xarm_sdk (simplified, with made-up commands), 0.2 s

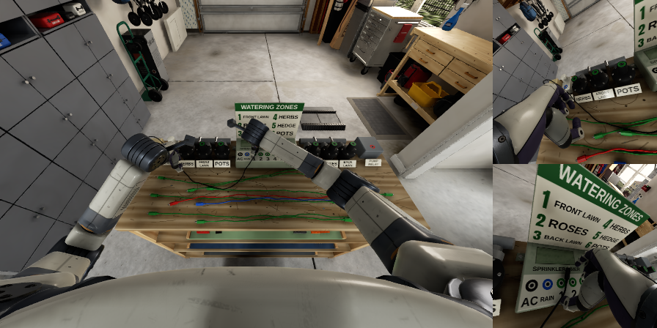R 624 -50 974, 5 9 -99, 87 -50 0, 47, tips 15 5 123, 15 89 124, 6 44 74, -10 41 65, -21 40 59. L 489 243 1039, 5 -10 -99, -93 -38 0, 10, tips 17 -29 107, 17 -65 108, 6 -43 75, -10 -40 66, -22 -39 59. Base. Head 0 53. Camera 124 0 1524, 60 0 -80, 0 -100 0
right.set_servo_cartesian([623.7, -50.0, 974.3, -179.9, -5.9, 59.9])
right.set_gripper_position(415)
right.move_thumb(15.3, 4.5, 123.4)
right.move_index(14.8, 89.2, 124.3)
right.move_middle(6.3, 43.8, 74.4)
right.move_ring(-9.7, 40.5, 65.5)
right.move_little(-21.3, 39.6, 59.4)
left.set_servo_cartesian([488.8, 243.0, 1039.0, -179.7, -6.2, -68.0])
left.set_gripper_position(84)
left.move_thumb(17.2, -29.5, 106.5)
left.move_index(17.5, -64.7, 108.0)
left.move_middle(6.5, -43.3, 74.7)
left.move_ring(-9.8, -40.3, 66.2)
left.move_little(-21.6, -39.2, 59.4)
base.move(0.0, 0.0, 0.0)
head.move(-0.1, 53.0)

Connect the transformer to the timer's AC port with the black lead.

right.set_servo_cartesian([624.7, -50.0, 982.3, -179.9, -5.8, 59.9])
right.set_gripper_position(417)
right.move_thumb(15.7, 4.4, 123.1)
right.move_index(14.7, 89.1, 124.3)
right.move_middle(6.3, 43.9, 73.9)
right.move_ring(-9.7, 40.6, 65.6)
right.move_little(-21.1, 39.6, 59.4)
left.set_servo_cartesian([488.8, 243.0, 1038.9, -179.7, -6.2, -68.0])
left.set_gripper_position(86)
left.move_thumb(17.2, -29.3, 106.6)
left.move_index(17.1, -64.8, 107.9)
left.move_middle(6.5, -43.3, 74.8)
left.move_ring(-9.8, -40.3, 66.3)
left.move_little(-21.4, -39.2, 59.5)
